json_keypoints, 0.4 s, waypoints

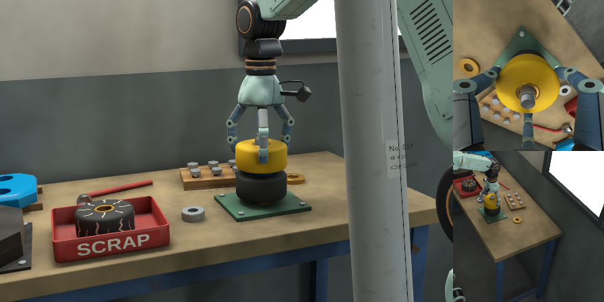R 472 87 120, -1 1 -100, -19 98 1, 96, tips 0 -57 147, 48 27 147, -49 27 147. Base. Camera -443 477 377, 91 -32 -25, -33 -94 -2
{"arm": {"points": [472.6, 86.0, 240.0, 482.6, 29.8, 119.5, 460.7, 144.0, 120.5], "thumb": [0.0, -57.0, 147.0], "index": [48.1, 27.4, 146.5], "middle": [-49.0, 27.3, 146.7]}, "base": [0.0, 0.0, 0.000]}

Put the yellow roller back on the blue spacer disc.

{"arm": {"points": [472.4, 86.1, 239.0, 484.0, 20.6, 118.4, 458.5, 153.4, 119.7], "thumb": [0.0, -68.3, 147.0], "index": [58.6, 33.1, 147.0], "middle": [-58.3, 33.0, 147.0]}, "base": [0.0, -0.1, 0.000]}
